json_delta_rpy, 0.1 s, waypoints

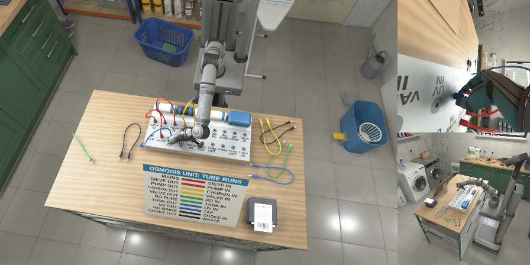R 550 -150 62, -49 -36 -79, 57 -82 1, 1, tips 10 30 104, 14 49 106, 6 38 53. Base. Camera 1068 42 1191, -45 -5 -89, -15 99 2

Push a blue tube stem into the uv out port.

{"arm": {"position": {"x": -2.0, "y": -0.7, "z": -4.5}, "rotation": {"roll": 0.0, "pitch": 0.6, "yaw": 0.0}, "grip": 0.05, "thumb": {"thumb_x": -0.1, "thumb_y": -1.2, "thumb_z": 0.0}, "index": {"index_x": -0.4, "index_y": 1.1, "index_z": 0.0}, "middle": {"middle_x": 0.0, "middle_y": -0.3, "middle_z": 0.1}}, "base": {"forward": 0.0, "left": 0.2, "turn_left": 0.0}}
